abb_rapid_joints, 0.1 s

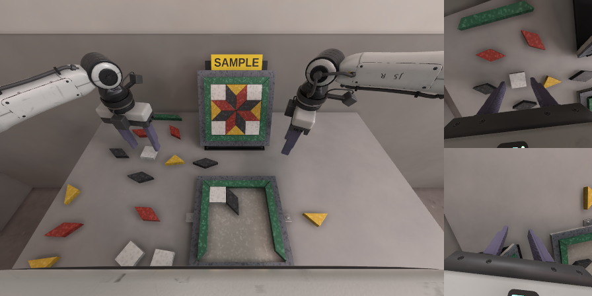R joints 100 40 -112 92 -83 74 -18, 500 -220 55, 0 0 -100, -93 38 0, 56. L joints 77 47 -81 93 81 -90 38, 496 257 50, 0 0 -100, -13 -99 0, 69. Torso joints 335. Base. Head 0 53. Camera 145 0 496, 61 0 -79, 0 -100 0
T_ROB_R: MoveAbsJ [99.9,40.2,-112.5,92.2,-82.9,73.8,-18.4], vmax, fine, tool0;
T_ROB_R: g_MoveTo 55.6;
T_ROB_L: MoveAbsJ [76.9,47.3,-81.0,93.3,80.8,-89.8,37.9], vmax, fine, tool0;
T_ROB_L: g_MoveTo 69.2;
Set_torso [335.3];
Set_base [0.0,0.0,0.0];
Set_head [-0.1,52.6];

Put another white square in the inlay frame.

T_ROB_L: MoveAbsJ [76.7,47.2,-81.0,93.2,80.6,-89.6,38.1], vmax, fine, tool0;
Set_head [-0.1,52.5];
